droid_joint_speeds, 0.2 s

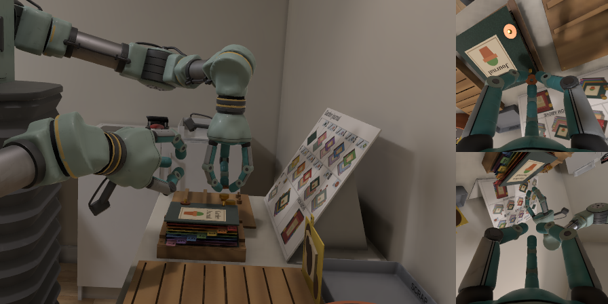R joints 18 58 -44 137 38 -26 -7, 423 -102 998, 59 78 -22, -36 50 79, 17, tips 0 -16 146, 14 8 147, -14 8 147. L joints 75 21 -78 86 -144 117 115, 535 80 918, 0 0 -100, -2 100 0, 16, tips 0 15 146, 15 -8 146, -14 -8 146. Torso joints 401. Base. Camera 414 -905 1168, 12 98 -18, 99 -11 6

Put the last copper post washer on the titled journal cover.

[0.00, 0.00, 0.00, 0.00, 0.00, 0.00, 0.00, 0.88, 0.000, 0.000, 0.000, 0.000, 0.000, 0.000, 0.000, 0.000, 0.000, -0.02, -0.02, -0.01, 0.00, 0.01, -0.03, 0.06, 0.99, 0.000, 0.000, 0.000, 0.000, 0.000, 0.000, 0.000, 0.000, 0.000, 0.000, 0.000, 0.000, 0.00]
